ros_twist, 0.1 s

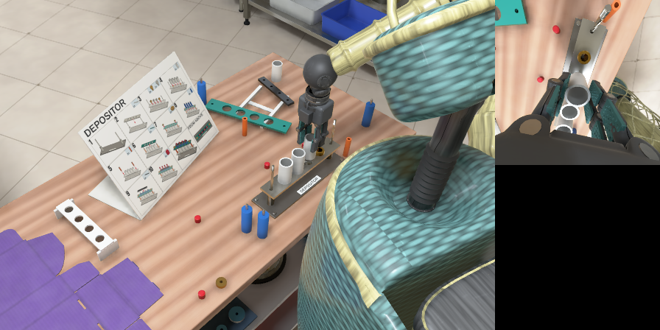R 568 -171 155, 0 -1 -100, -95 -32 0, 36. Base. Camera -257 457 1106, 62 -32 -72, -45 -90 2

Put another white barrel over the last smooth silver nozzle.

twist: {linear: {x: 0.000, y: -0.002, z: -0.035}, angular: {x: 0.00, y: 0.00, z: 0.00}}
gripper: {position: 0.000}
cmd_vel: {linear: {x: 0.000, y: 0.000}, angular: {z: 0.00}}
